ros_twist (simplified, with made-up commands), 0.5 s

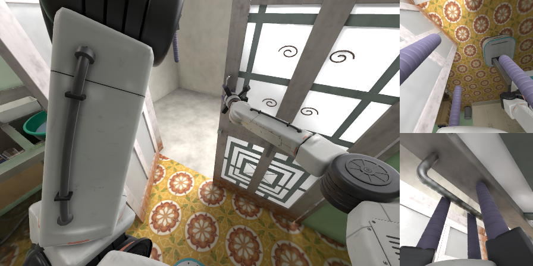R 859 287 1060, 81 58 -5, 58 -82 0, 52. L 557 444 1279, 0 0 -100, 0 -100 0, 116. Camera 130 44 1408, 66 37 -66, 49 -87 0

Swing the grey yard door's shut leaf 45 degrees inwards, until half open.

right_twist: {linear: {x: -0.002, y: 0.000, z: 0.001}, angular: {x: 0.01, y: 0.00, z: 0.00}}
right_gripper: {position: 0.000}
left_twist: {linear: {x: 0.000, y: -0.001, z: 0.000}, angular: {x: 0.00, y: 0.00, z: 0.00}}
left_gripper: {position: 0.116}
